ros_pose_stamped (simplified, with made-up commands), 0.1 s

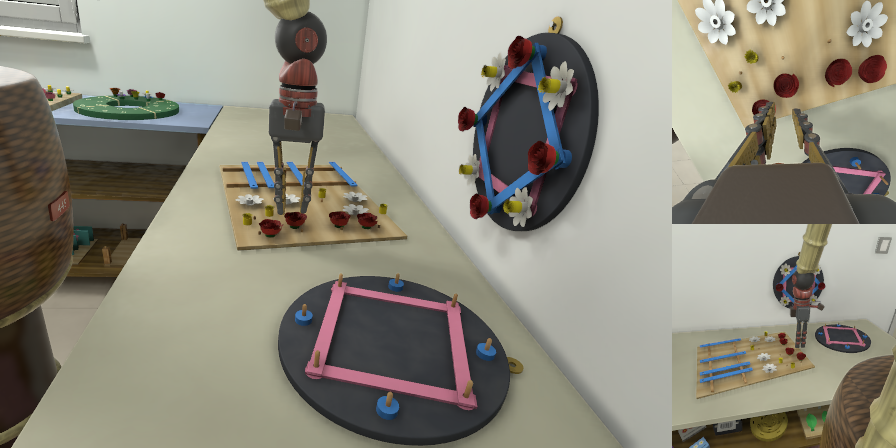R 572 63 862, 0 -1 -100, 99 -11 1, 27. Base. Camera 513 -656 1161, 18 89 -42, 98 -15 10
pose: {position: {x: 0.5718, y: 0.0629, z: 0.8624}, orientation: {x: 0.745, y: 0.667, z: -0.002, w: 0.006}}
gripper: {position: 0.0273}
base: {forward: 0.0000, left: 0.0000, turn_left: 0.000}

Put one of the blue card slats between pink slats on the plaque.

pose: {position: {x: 0.5638, y: 0.1170, z: 0.8617}, orientation: {x: 0.730, y: 0.683, z: -0.004, w: 0.002}}
base: {forward: -0.0001, left: 0.0000, turn_left: 0.000}
